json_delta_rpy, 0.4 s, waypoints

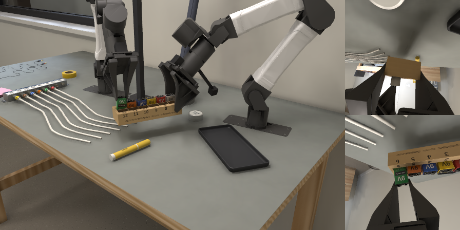R 328 -5 122, 41 49 -77, -80 60 -5, 25. L 212 93 77, 59 -41 -70, 59 81 3, 62. Camera 972 535 429, -79 -46 -40, -51 86 0

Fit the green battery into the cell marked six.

{"right": {"position": {"x": 1.1, "y": -3.8, "z": -12.6}, "rotation": {"roll": 4.8, "pitch": 1.0, "yaw": 0.8}, "grip": 0.20}, "left": {"position": {"x": 0.2, "y": -0.2, "z": 0.2}, "grip": 0.70}}
